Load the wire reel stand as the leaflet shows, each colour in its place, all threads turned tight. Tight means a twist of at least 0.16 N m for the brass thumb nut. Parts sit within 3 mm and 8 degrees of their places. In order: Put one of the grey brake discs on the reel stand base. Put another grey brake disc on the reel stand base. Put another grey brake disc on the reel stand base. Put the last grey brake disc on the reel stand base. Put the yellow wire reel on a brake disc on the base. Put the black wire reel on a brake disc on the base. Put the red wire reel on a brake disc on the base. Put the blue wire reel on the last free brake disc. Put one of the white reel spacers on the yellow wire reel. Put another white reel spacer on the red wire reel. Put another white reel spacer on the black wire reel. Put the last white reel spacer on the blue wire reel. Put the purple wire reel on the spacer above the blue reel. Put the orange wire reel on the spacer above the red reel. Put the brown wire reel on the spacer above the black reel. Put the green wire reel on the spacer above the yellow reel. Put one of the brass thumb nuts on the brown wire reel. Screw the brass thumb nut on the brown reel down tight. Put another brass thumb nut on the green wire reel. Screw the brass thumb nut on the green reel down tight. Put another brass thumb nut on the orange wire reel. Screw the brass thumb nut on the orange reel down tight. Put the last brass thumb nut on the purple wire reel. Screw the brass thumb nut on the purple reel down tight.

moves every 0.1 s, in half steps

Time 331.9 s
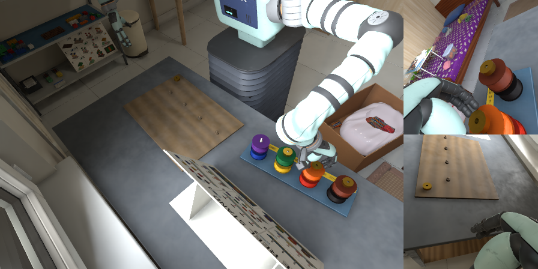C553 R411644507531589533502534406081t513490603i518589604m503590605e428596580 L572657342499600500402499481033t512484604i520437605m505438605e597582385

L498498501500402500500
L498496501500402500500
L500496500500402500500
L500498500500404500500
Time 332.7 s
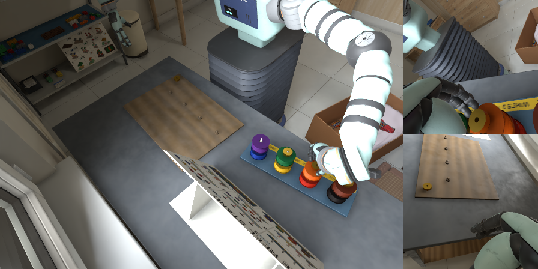C553 R411644507531589533502534406081t513490603i518589604m503590605e428596580 L572657342500600500507500400032t512483604i520438605m505439605e595591382

L501498502i500504500m500505500
L501496502500498500500t500496500i500504500m500505500
L501496502500500500500i500504500
Lt500497500i499499500
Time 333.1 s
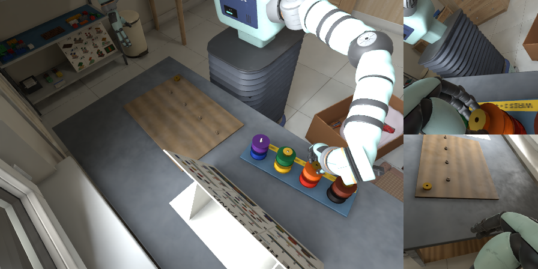C553 R411644507531589533502534406081t513490603i518589604m503590605e428597580 L571657342500600500512500401022t513478604i521442605m505444606e596592382

L502498503t500498500i499501500m500502499
Lt501493498i499504499m500504498
Lt501488496i499507498m500506497
hold
L501496502500506500500t501488497i499506499m500507498
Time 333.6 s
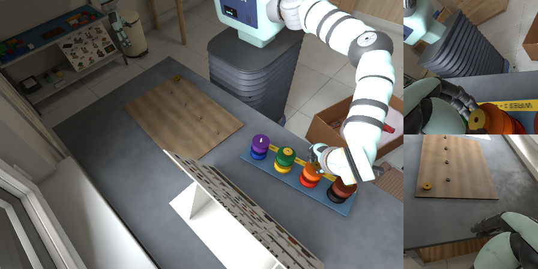C553 R411644507531589533502534406081t513490603i518589604m503590605e428596580 L572657342500600500510500401020t513477604i520443605m505446605e596592382

L501496504500542500500
L501496504500580500500
L501496504500596500500m500506498e471478494
L502496503500598500500
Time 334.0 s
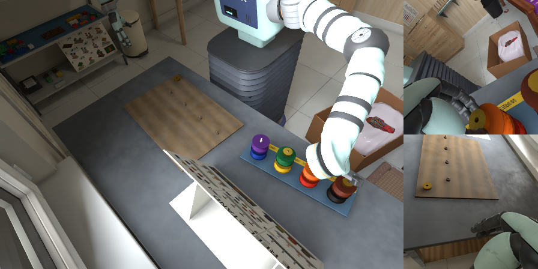C553 R411644507531589533502534406081t513490603i518589604m503590605e428596580 L571657342500600500453500412020t513477604i519443605m505446605e592589382

L502496503500598500500
L502498503500598500500
L504498502500598500500
L504496502499598498500
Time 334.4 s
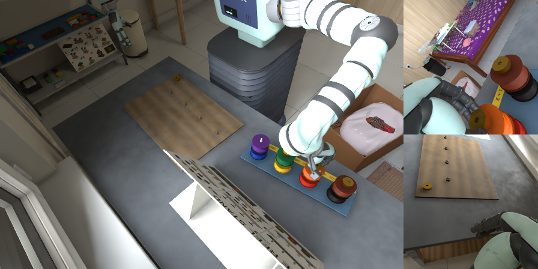C553 R411644507531589533502534406081t513490603i518589604m503590605e428596580 L572657343500600500405500470020t513477604i519443605m505446605e595583383

L504496502500596500500
L504498502500596500500
L503498500498598501500
L503496500500598500500
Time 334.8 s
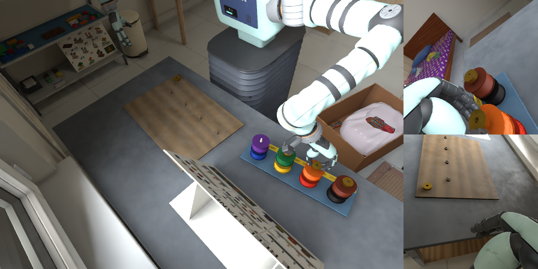C553 R411644507531589533502534406081t513490603i518589604m503590605e428596580 L572657343500600500410500544020t513477604i519443605m505446605e605580389

L503496500500596500500
L504498499501596502500
L504498499501596502500
L502496499501596502500
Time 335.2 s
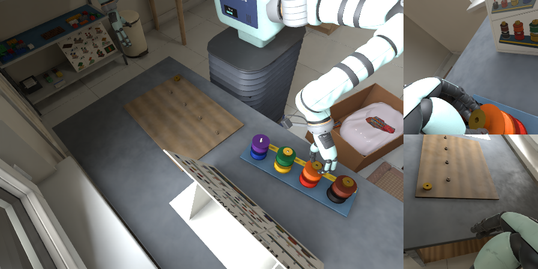C553 R411644507531589533502534406081t513490603i518589604m503590605e428597580 L573657342501600500465500594020t513477604i519443605m505446605e620580398

L502498499501598502500e553504551
L502498499500598503500
L501498502500596503500
L501498502501590502500t501490498i500505499m500505499
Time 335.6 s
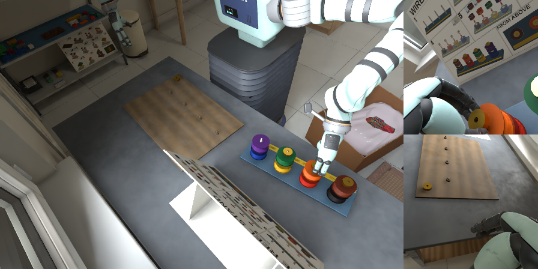C553 R411644507531589533502534406081t513490603i518589604m503590605e428597579 L573657342501600500539499592020t512476604i519442605m505445605e629580408

L502496499500556503500t500497499i500502499m500502499
L502496499500514503500t500501500i499500500m500501500
L501498502501470502500t500501500i500499500m500499500
L501498504503432500500t500502500i500498500m500498500
